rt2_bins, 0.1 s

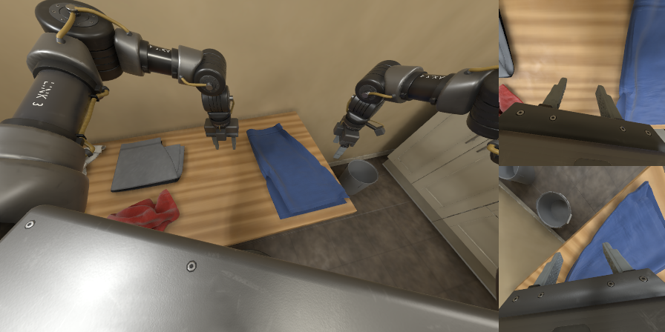R 627 -244 919, 0 0 -100, -100 6 0, 75. L 521 195 946, 1 0 -100, 20 -98 1, 55. Base. Head 12 56. Camera 119 15 1443, 55 12 -83, 21 -98 0

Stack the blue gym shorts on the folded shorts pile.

0 129 131 126 129 129 116 80 128 120 124 128 128 132 136 128 128 128 128 128
